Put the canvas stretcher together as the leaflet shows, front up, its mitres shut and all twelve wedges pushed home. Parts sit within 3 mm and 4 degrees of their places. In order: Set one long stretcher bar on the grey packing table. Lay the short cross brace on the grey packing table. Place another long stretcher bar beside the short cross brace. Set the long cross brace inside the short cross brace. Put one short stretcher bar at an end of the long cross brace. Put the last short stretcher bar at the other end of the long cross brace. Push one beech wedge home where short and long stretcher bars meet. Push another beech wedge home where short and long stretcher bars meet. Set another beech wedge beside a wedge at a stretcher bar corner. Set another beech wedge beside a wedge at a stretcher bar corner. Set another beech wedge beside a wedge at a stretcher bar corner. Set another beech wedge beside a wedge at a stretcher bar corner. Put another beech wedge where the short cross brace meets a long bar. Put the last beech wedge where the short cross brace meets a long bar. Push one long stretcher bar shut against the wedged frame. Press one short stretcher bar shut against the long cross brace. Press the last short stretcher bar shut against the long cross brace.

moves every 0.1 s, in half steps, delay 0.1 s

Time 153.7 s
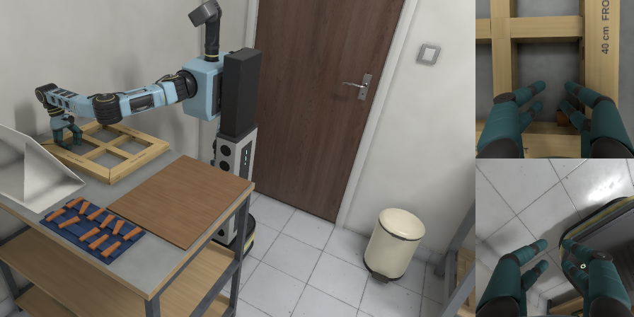C533 R492821694500600500543500410020t519482631i519518631m481518631r481482631e502692711 L340694555529595487448504415027t518522631i519479631m481473631r481516633e393638527

L495450471
L495466471
hold
L501492494500502500500
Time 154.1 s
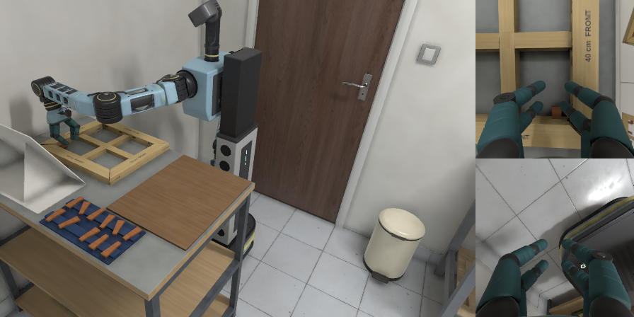C533 R492821694500600500543500410020t519482631i519518631m481518631r481482631e502692711 L339687551529595487448504415027t518522631i519479631m481473631r481516633e393637527

hold
hold
hold
L543492489500482500500t500496500i500504500m500512499r500498498
